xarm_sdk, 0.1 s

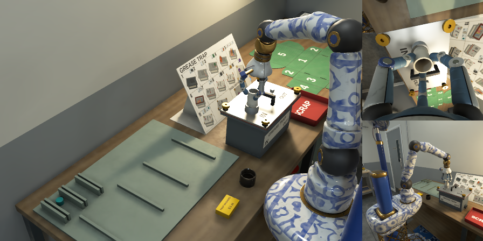R 445 -198 249, 12 0 -99, 77 -63 9, 33, tips 0 -24 146, 21 12 146, -21 12 146. Base. Camera -135 978 1057, 50 -64 -59, -79 -61 -1
arm.set_servo_cartesian([444.9, -198.4, 249.4, 174.8, -4.2, 50.9])
arm.set_gripper_position(198)
arm.move_thumb(0.0, -24.3, 145.7)
arm.move_index(21.3, 12.3, 146.0)
arm.move_middle(-21.5, 12.1, 146.1)
base.move(0.0, 0.0, 0.0)

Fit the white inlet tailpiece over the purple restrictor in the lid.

arm.set_servo_cartesian([444.9, -197.4, 248.2, 174.8, -4.2, 50.9])
arm.set_gripper_position(110)
arm.move_thumb(0.0, -2.8, 134.9)
arm.move_index(-6.7, -2.9, 129.0)
arm.move_middle(7.5, -3.1, 128.1)
